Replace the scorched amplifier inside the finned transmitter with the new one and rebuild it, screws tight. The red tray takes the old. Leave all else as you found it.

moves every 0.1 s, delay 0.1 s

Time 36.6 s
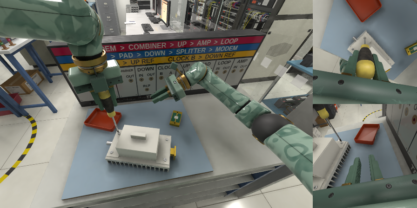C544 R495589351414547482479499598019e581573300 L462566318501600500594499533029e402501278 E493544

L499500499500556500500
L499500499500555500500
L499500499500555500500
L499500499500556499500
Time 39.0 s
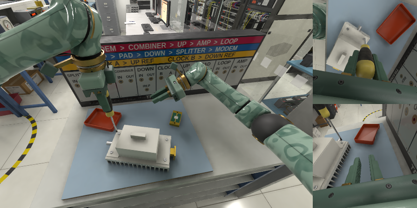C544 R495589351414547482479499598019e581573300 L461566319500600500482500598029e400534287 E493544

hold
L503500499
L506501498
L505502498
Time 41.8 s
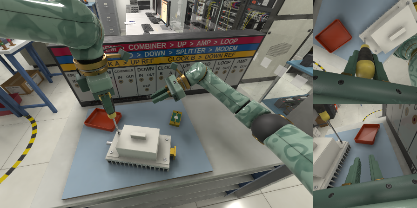C544 R495589351414547482479499598019e581573300 L462568318500600501549501413029e405496277 E493544

L501501499500445500500e501499500
L501501499500445500500e499502501
L501501499500445500500e501500500
L500501499500445500500e502499500
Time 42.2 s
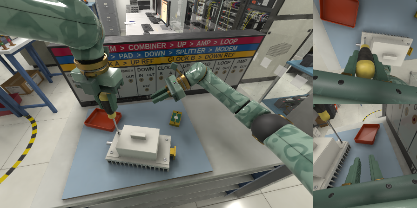C544 R495590351414547482479499598019e580573300 L462568318500600500599500487029e406494276 E493544

L501501500500445500500e500501501
L500501500500445500500e500503502
L500501500500445500500e501501501
L500501500500445501500
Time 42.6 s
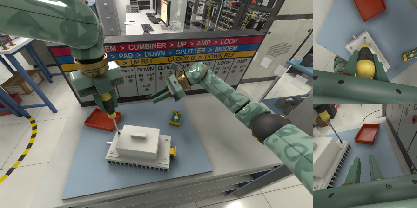C544 R495589351414547482479499598019e581573300 L462568318500600500577500564029e406494276 E493544

L500501500500445501500
L500501500500445501500
L500502500499448501500e525477491
L499501500499468501500
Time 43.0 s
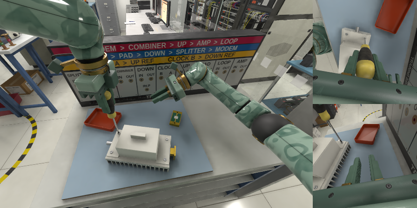C544 R495589351414547482479499598019e581573300 L462567318500600500505500600029e411488274 E493544

L499501499500488501500
hold
hold
L500497499499506501500
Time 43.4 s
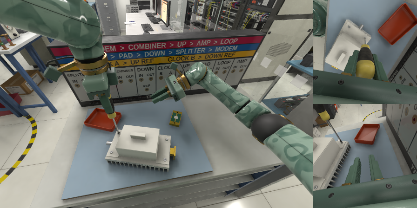C544 R495589351414547482479499598019e580573300 L462567319501600500475500597029e415483271 E493544

L500493499499514501500
L500493499500531501500e492506502
L500496498500547500500e485513506
L500499498500555499500e480521510
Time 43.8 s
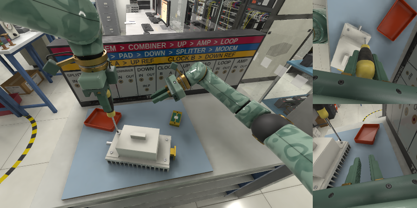C544 R495589351414547482479499598019e581573300 L462566318500600500499500600029e414485272 E493544

L499499499500556499500e476530513
L499500499500555499500
L499500499500555499500
L500499499500556500500
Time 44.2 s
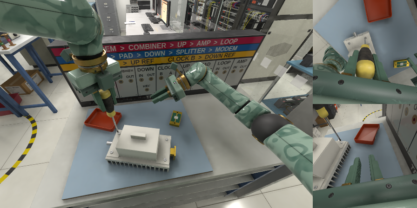C544 R495590351414547482479499598019e581573300 L462566318500600500573500569029e405496277 E493544

L499499499500556500500
L499500499500555500500
L499500499500555500500
L499499499500555500500
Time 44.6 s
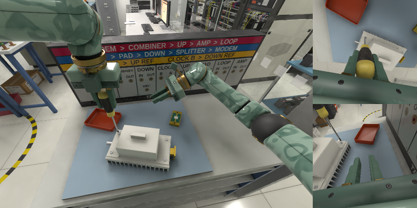C544 R495590351414547482479499598019e580573300 L462566318500600500600500492029e400505280 E493544

L499499500500555499500
L499500500500556499500
L499500500500556500500
L499500500500556500500
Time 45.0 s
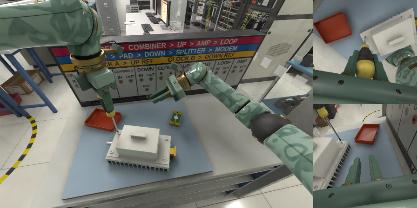C544 R495590351414547482479499598019e580573300 L461566318501600500561500421029e398515282 E493544

L500499500500555500500
L500499500500555500500
L500500500500556500500
L500500500500556499500
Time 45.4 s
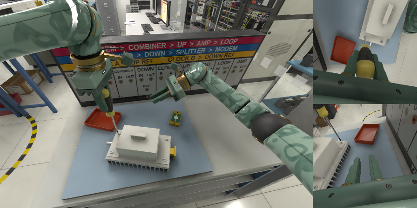C544 R495590351414547482479499598019e581573300 L461566318500600500492500400029e398523285 E493544

L500500500500556499500
L500499500500555500500
L501499500500555500500e504513504
L501500500500556499500e502506502
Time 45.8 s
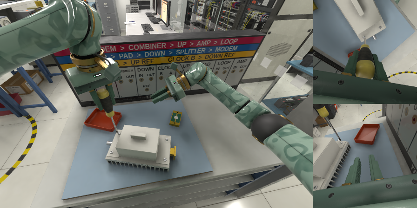C544 R495590351414547482479499598019e581573300 L461566319500600499415500447029e399531287 E493544

L500500499500555499500e500500500
L500499499501556499500e499500499
L500499499501556499500e500500500
L500499499500555500500e500500500
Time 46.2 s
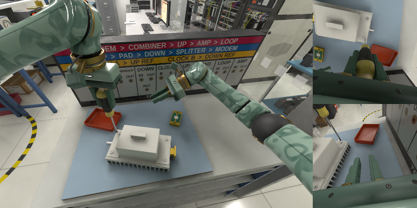C544 R495589351414547482479499598019e581573300 L461566319500600500404500528029e400533287 E493544

L500499499500555500500e500499500
L501499498500556499500e500500500
L500499498500552499500e501505501
L500499499500532500500
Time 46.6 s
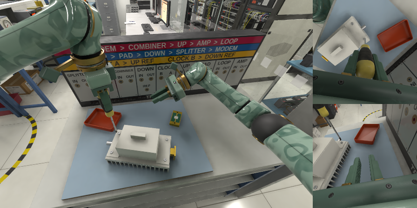C544 R495590351414547482479499598019e581573300 L461566318500600500457500590029e399533287 E493544

L500500500500512500500
hold
hold
L503500499
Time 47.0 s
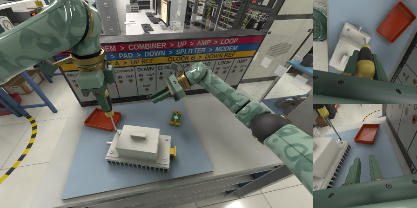C544 R495589351414547482479499598019e581573300 L461566318500600500485500599029e400534287 E493544

L506501499501500501500
L505503499
L502503499500500500500
L500504499500498499500
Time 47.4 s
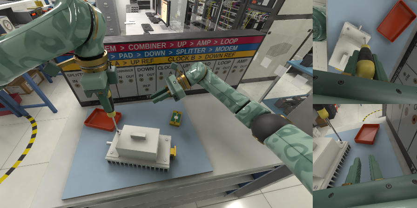C544 R495589351414547482479499598019e580573300 L462566318499600501485499599029e401534288 E493544

L500504500500495500500
L500502500500490500500
L500501499500484500500
L499501499500468500500
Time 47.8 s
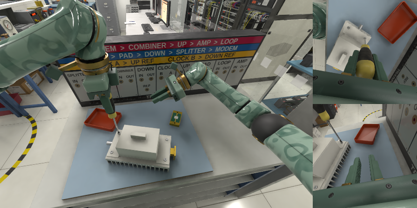C544 R495589351414547482479499598019e581573300 L463568319500600500477500597029e401535288 E493544

L499501500500453500500
L499501500499446501500
L500501500499445501500
L499501500500445501500
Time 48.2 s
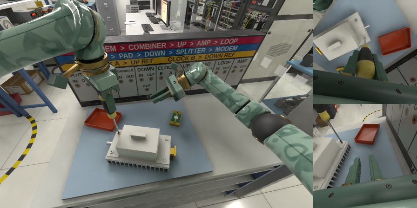C544 R495589351414547482479499598019e581573300 L462568319500600501425500566029e399528287 E493544

L499501499500445500500
L499501499500445500500
L499501499499445500500
L499501499499445500500
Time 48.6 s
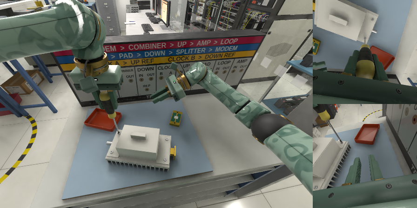C544 R495589351414547482479499598019e581573300 L462568319500600501401500489029e399519284 E493544

L499501498499445500500
L500501498499445500500
L500501498499445501500
L500501498499445501500
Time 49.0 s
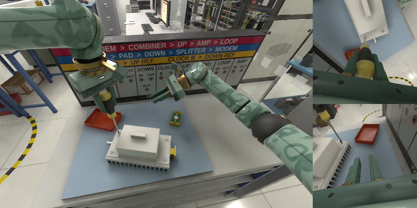C544 R495589351414547482479499598019e581573300 L462567319500600501433501426029e399510281 E493544

L500501498499445500500
L500501498500445500500
L500501498500445500500e512477493
L501501499499445500500
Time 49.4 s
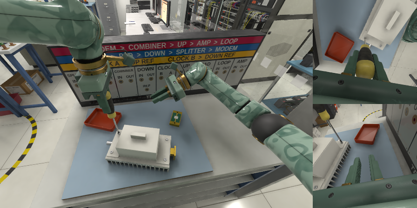C544 R495589351414547482479499598019e581573300 L462567318500600501520501402029e402501279 E493544

L501501499499445500500e510483494
L501501499500445500500e505493498
L501501499500445500500e502497499
L500501499500446500500e501499500
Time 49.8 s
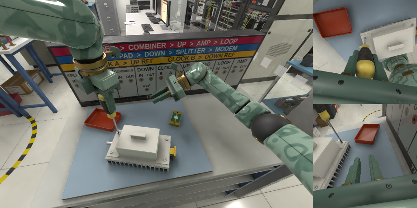C544 R495590351414547482479499598019e580573300 L462567318500600500580500440029e406494276 E493544

L501501499500445500500e501501501
L501501499500445501500e501501501
L501501500500445501500e502500501
L500501500500445500500e501500501
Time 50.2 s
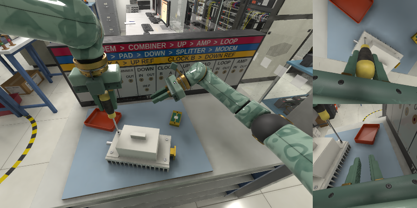C544 R495590351414547482479499598019e581573300 L462567318500600500596500528029e406493276 E493544

L500501500500445500500e502499500
L500501500500445501500e505494498
L500501500500445501500
L500501500500445501500
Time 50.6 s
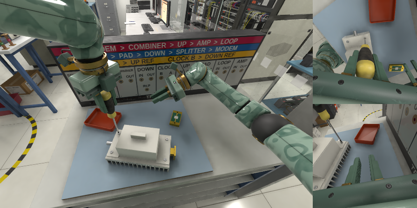C544 R495589351414547482479499598019e581573300 L462567318501600500545500589029e408492275 E493544

L500501499500449501500e527474489
L499501500500468501500
L499501500500488501500e513491496
hold
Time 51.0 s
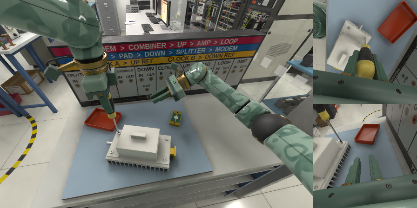C544 R495589351414547482479499598019e580573300 L462567319501600501478499597029e415483271 E493544

hold
L500496499500506501500
L500493499500514501500
L500493499500531501500
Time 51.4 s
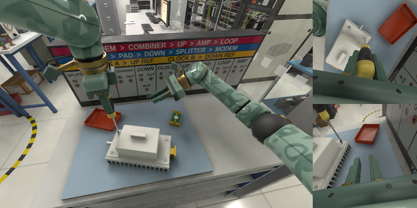C544 R495589351414547482479499598019e581573300 L462567318501600500478500598029e416482271 E493544

L500497498500547500500
L500499498500555500500
L499500499500555500500e477529513
L499499499500555500500
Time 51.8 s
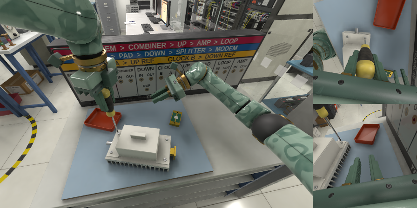C544 R495589351414547482479499598019e581573300 L462565318500600501539500592029e410488273 E493544

L499499499499555499500
L499499499499555500500
L499500499500555500500
L499500499500556500500
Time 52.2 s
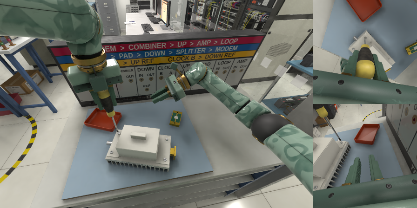C544 R495589351414547482479499598019e581573300 L462565318500600500594500533029e402500278 E493544

L499500499500556500500
L499499500500556500500
L499499500500555500500
L499500500500555500500
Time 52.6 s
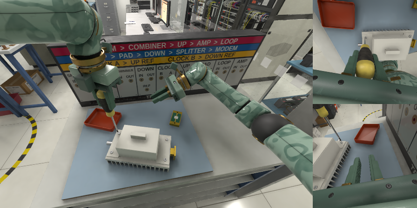C544 R495589351414547482479499598019e581573300 L461565318500600500588501452029e399509281 E493544

L500500500500555500500
L500500500500556500500
L500499500500556500500
L499499500500555500500
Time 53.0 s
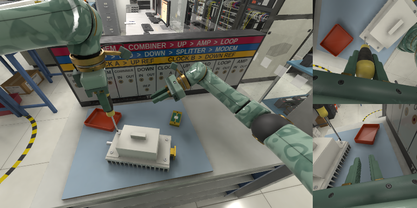C544 R495589351414547482479499598019e581573300 L461565318500600501533501406029e398518283 E493544

L500499500500556500500
L500500500500556500500
L501500500500556500500
L501500500500556500500
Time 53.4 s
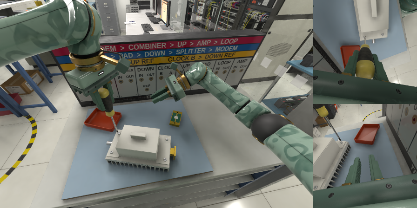C544 R495589351414547482479499598019e581573300 L461565318500600501452500412029e398527286 E493544

L501499499500555500500e503513503
L500499499500556500500e501506501
L500500499500555500500e500501500
L501500499500555500500e500500500
